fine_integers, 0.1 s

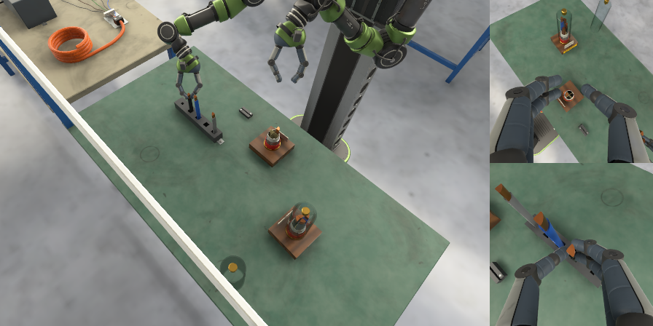R 616 -278 126, 46 45 -77, 70 -71 0, 4, tips 0 -12 145, 12 8 146, -12 11 147. L 478 72 380, 43 44 -79, 73 -68 2, 29, tips 0 24 146, 12 -22 146, -12 -23 146. Base. Camera 1062 469 1039, -37 -35 -86, -72 69 3
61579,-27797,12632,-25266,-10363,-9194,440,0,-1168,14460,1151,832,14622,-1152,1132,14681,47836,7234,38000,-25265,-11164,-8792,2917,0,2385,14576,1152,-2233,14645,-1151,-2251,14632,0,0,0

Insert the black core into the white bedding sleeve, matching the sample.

61577,-27777,12691,-25255,-10363,-9205,0,0,1866,12537,1151,-1613,13275,-1151,-1649,13212,47818,7233,38014,-25270,-11168,-8790,2913,0,2393,14572,1152,-2292,14640,-1151,-2264,14627,4,15,2
